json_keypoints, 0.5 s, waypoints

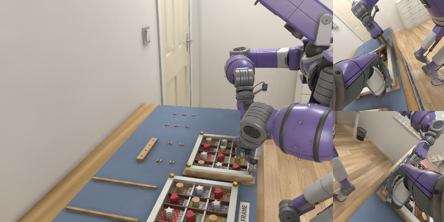R 291 68 42, 0 1 -100, -26 97 1, 0, tips 16 41 106, 22 50 107, 6 45 62, -10 43 56. L 287 293 56, -1 1 -100, -25 97 1, 0, tips 17 -39 106, 20 -51 108, 6 -44 66, -10 -42 58. Base. Camera 289 1052 531, 29 -89 -37, -96 -29 -5
{"right": {"points": [291.5, 66.9, 161.5, 294.1, 57.9, 41.5, 288.9, 77.2, 41.6], "thumb": [16.4, 41.2, 105.5], "index": [21.6, 49.8, 106.7], "middle": [6.2, 45.1, 62.2], "ring": [-10.2, 43.3, 56.0]}, "left": {"points": [288.2, 292.2, 175.6, 284.7, 302.7, 55.7, 289.8, 283.4, 55.5], "thumb": [17.1, -39.3, 105.8], "index": [20.3, -51.2, 107.5], "middle": [6.4, -43.7, 65.9], "ring": [-10.2, -42.0, 58.4]}, "base": [0.0, 0.0, 0.000]}

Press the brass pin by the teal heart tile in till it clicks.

{"right": {"points": [291.7, 67.3, 160.6, 294.0, 57.6, 40.6, 288.7, 77.0, 40.6], "thumb": [19.0, 47.6, 102.4], "index": [20.9, 44.2, 103.4], "ring": [-10.2, 42.9, 56.3]}, "left": {"points": [291.4, 292.1, 170.8, 287.5, 302.6, 51.0, 292.6, 283.3, 50.8], "thumb": [17.3, -40.5, 105.0], "index": [20.3, -50.2, 107.1], "middle": [6.4, -43.7, 68.2], "ring": [-10.2, -41.0, 59.9]}, "base": [-0.1, -0.2, 0.000]}
